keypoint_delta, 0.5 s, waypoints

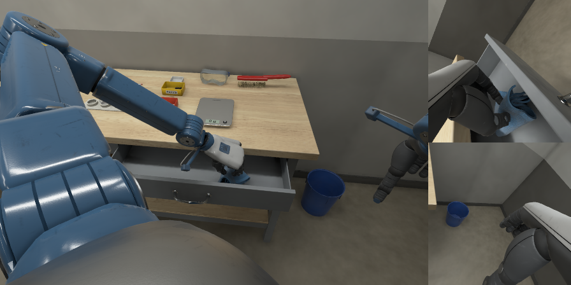R 458 460 374, 0 100 0, 79 0 62, 136, tips 21 -16 175, 30 148 177, 6 149 178, -18 150 173, -40 147 146. L 59 702 608, 8 95 31, -98 2 21, 8, tips 22 -45 177, 22 -87 178, 9 -61 103, -14 -58 92, -30 -56 83. Camera 1498, 0 67 75, 100 0 0

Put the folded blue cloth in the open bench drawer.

R500500500500500499500500499 L490527500511490526502490526t500500500i500501499m500500500r500500499l501500500
